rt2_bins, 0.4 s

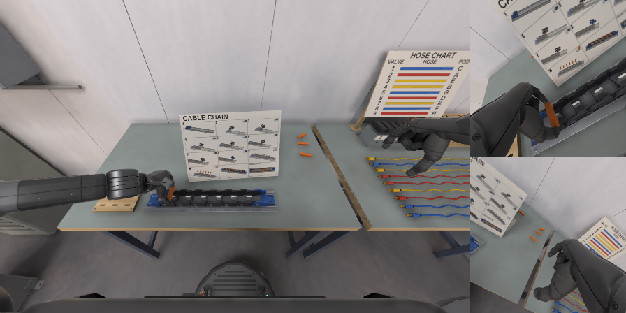R 327 -403 337, 0 0 -100, 100 0 0, 50, tips 15 3 124, 15 91 125, 7 44 74, -10 40 66, -22 39 59. L 377 251 78, -7 -9 -99, -100 1 7, 35, tips 14 -12 125, 14 -79 125, 7 -45 63, -10 -43 56, -22 -42 51. Base. Head 0 48. Camera 68 -1 626, 67 0 -74, 0 -100 0

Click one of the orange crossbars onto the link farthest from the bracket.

0 128 128 128 128 128 128 123 128 128 128 128 128 128 128 128 128 128 128 128 128 128 128 128 128 117 128 128 129 204 128 128 128 128 128 128 128 128 128 128 128 128 128 128 128 128 128 128 128 128
